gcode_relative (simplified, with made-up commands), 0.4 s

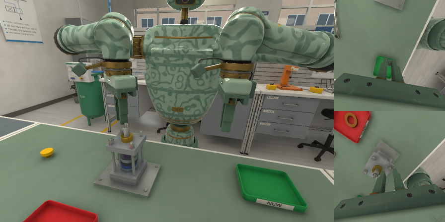R 507 -103 175, 0 -1 -100, -67 -74 1, 21. L 487 174 181, 0 0 -100, -100 -3 0, 12. Base. Camera 858 106 351, -91 -21 -37, -23 97 2

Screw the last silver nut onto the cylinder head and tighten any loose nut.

T1 G91 G1 X-1.4 Y-0.4 Z-9.3 A0.1 B0.2 C35.0 S20.7
T2 G91 G1 X0.0 Y0.0 Z0.0 A0.0 B0.0 C0.0 S0.0
